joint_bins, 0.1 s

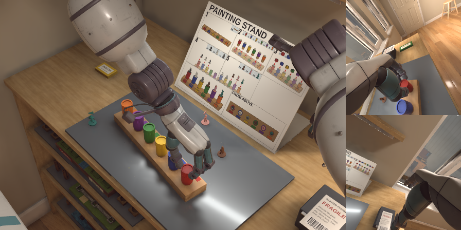R joints 105 55 -92 115 54 -74 72, 704 -207 400, 12 1 -99, 99 -10 12, 119, tips 21 -14 152, 30 130 154, 6 130 155. L joints 117 32 -146 111 77 -5 14, 556 61 100, 0 0 -100, -33 94 0, 22, tips 21 -36 152, 34 -79 154, 8 -78 154. Torso joints 561. Camera 55 -473 997, 46 55 -70, 76 -65 0

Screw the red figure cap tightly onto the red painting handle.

128 128 128 128 128 128 128 255 128 128 128 128 128 128 128 128 128 120 138 141 127 158 116 88 16 128 128 128 128 128 128 128 128 128 128
